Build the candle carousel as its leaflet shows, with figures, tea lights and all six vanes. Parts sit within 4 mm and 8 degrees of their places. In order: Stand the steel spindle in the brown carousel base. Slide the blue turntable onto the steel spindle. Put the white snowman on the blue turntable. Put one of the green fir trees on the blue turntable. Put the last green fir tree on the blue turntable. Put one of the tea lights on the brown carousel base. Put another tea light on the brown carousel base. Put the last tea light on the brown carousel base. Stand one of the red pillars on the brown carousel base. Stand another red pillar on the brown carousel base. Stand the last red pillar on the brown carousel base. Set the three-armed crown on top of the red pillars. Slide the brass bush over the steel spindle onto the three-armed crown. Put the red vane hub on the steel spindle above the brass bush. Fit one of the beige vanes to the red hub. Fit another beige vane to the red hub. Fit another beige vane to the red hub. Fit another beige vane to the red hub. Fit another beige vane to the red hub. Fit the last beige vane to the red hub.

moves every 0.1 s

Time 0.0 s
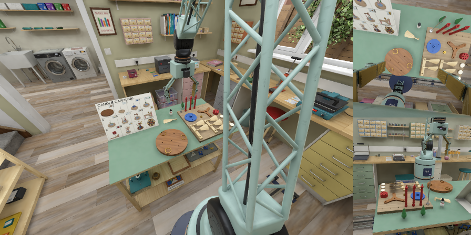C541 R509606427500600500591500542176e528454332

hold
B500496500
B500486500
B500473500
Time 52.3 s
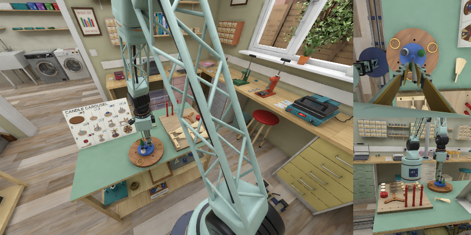C541 R454662383500600500475499597024e484471343

R503504501
R500505500
R499508501
R500510501
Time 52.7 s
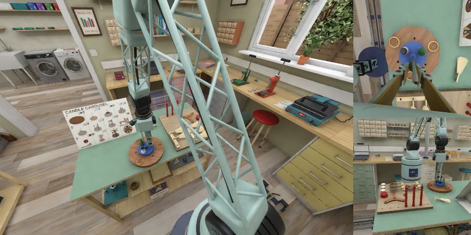C541 R455665383500600500475500597024e483472345

R500507500
hold
hold
hold
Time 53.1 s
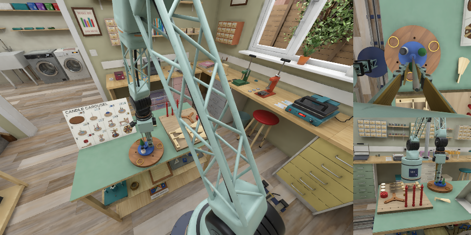C541 R455666383500600501475499597024e483473346

R500500500500499500518
hold
hold
hold
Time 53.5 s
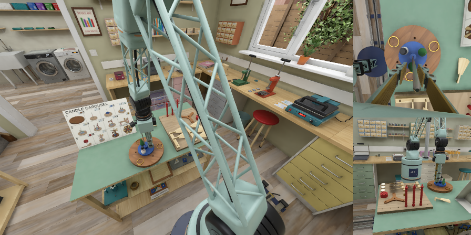C541 R455666383500600501474499597042e483473346

hold
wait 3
R500493500
R501483500
R505470501500501500500
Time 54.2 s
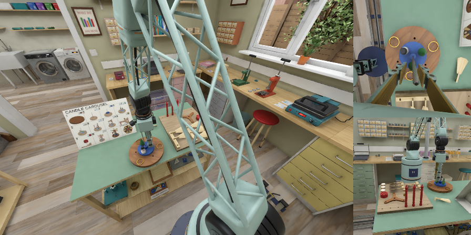C541 R455663383500600501474499597042e484471343

R510465504500502500500
R523471507499504500500
R537484512499506500500
R549498516499508500500
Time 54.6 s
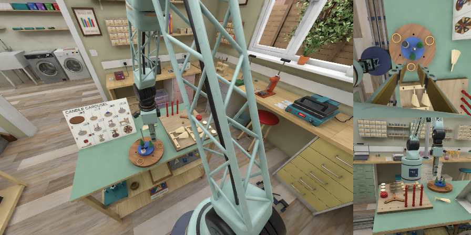C541 R464652386499600501480499598042e496464338

R556506518500510499500
R559510519500510499500
R559510519500510499512
R559510518500510498500
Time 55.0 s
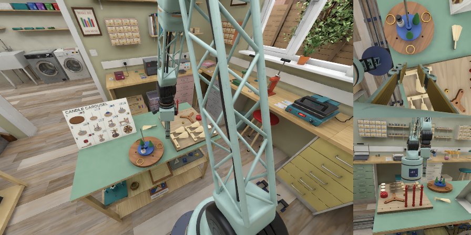C541 R488655394498600500494500600042e510464346

R558510518501509497500
R559511518501509497500
R560511518501510497500
R559511518501510497500
